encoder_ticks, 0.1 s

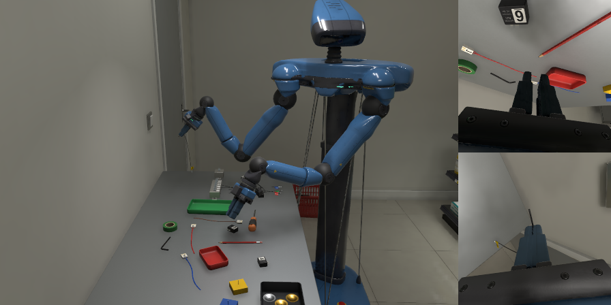R joints 70 30 121 0 -111 92, 267 -728 273, 22 -61 -76, 23 -73 65, 0. L joints -36 35 76 -7 -76 11, 640 -165 106, 53 -25 -81, 42 91 0, 13. Torso joints 666. Base. Camera 1845 649 853, -78 -53 -32, -56 83 -2
2845,2389,3423,2050,791,3094,0,1634,2448,2917,1969,1181,2178,13,666,0,0,2048

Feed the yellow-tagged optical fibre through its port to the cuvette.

2845,2389,3422,2049,791,3095,0,1634,2448,2917,1969,1181,2178,13,666,0,0,2048
